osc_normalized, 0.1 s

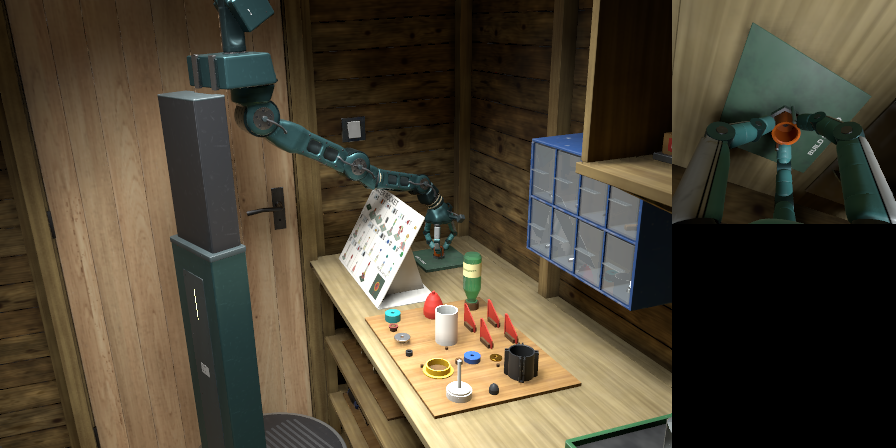R 666 -156 851, 1 -1 -100, -89 45 -2, 31, tips 0 -21 152, 22 13 152, -21 12 152. Base. Camera -850 -1470 1627, 60 74 -32, 76 -64 -5

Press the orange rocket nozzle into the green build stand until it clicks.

[0.000, 0.000, 0.000, 0.000, 0.000, 0.000, 0.57, 0.000, -0.008, 0.000, 0.011, 0.006, 0.000, -0.011, 0.006, 0.000, 0.000, 0.000, 0.000]
